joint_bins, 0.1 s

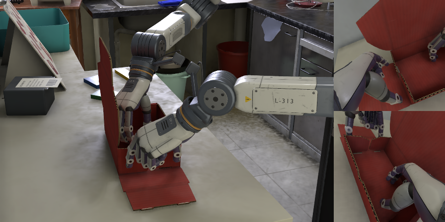R joints 34 21 -62 84 39 -47 16, 519 13 798, -9 14 -99, 78 62 1, 47, tips 15 15 125, 23 78 126, 6 76 125, -10 40 66, -22 39 60. L joints 13 39 -34 98 38 -44 38, 526 187 823, 0 -39 -92, -100 2 -1, 58, tips 16 3 125, 15 -97 125, 6 -43 74, -10 -40 66, -22 -39 60. Torso joints 788. Base. Camera 733 1047 1311, -24 -89 -39, -96 27 0

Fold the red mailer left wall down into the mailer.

128 128 128 128 128 128 128 135 128 128 128 128 128 128 128 129 128 128 128 128 128 128 128 128 128 128 128 128 128 128 154 127 127 128 128 128 128 128 128 128 128 128 128 128 128 128 128 128 128 128
